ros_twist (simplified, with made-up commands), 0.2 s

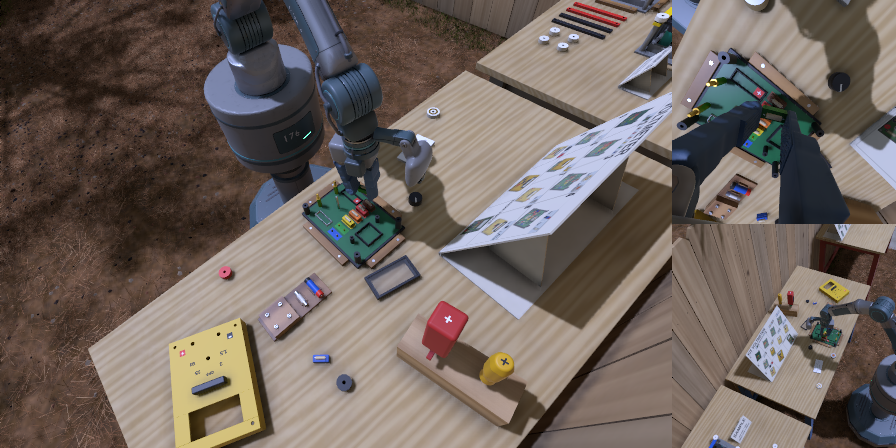R 594 -61 79, 6 3 -100, 90 43 7, 29. Base. Camera 969 -352 697, -49 25 -84, 62 78 -13

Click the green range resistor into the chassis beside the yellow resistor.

twist: {linear: {x: 0.013, y: -0.266, z: -0.033}, angular: {x: 0.00, y: -0.01, z: -1.24}}
gripper: {position: 0.018}
cmd_vel: {linear: {x: 0.000, y: 0.000}, angular: {z: 0.00}}
